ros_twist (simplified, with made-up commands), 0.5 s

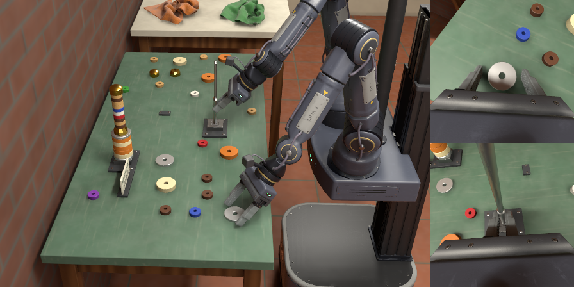R 492 8 845, 70 -1 -71, 0 -100 0, 11. L 428 441 776, 61 23 -76, 36 -93 0, 77. Base. Camera 429 1582 1760, 4 -83 -56, -100 -4 0

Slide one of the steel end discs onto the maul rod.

right_twist: {linear: {x: 0.000, y: 0.000, z: -0.001}, angular: {x: 0.00, y: 0.01, z: 0.00}}
right_gripper: {position: 0.034}
left_twist: {linear: {x: -0.001, y: -0.001, z: 0.000}, angular: {x: 0.00, y: 0.00, z: 0.00}}
left_gripper: {position: 0.037}
cmd_vel: {linear: {x: 0.000, y: 0.000}, angular: {z: 0.000}}
